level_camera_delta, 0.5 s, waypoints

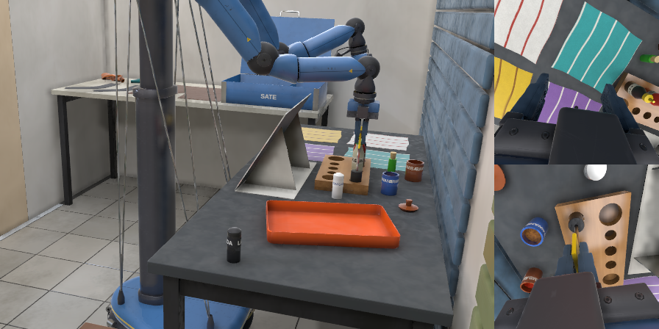R 373 394 1615, 1 100 5, -97 0 24, 10. L 474 285 2081, 26 97 -1, -2 0 -100, 79. Base. Camera 568, 1 29 96, 100 -4 0

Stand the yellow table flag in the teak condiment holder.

R500509500500500500497 L500500500 B500500500
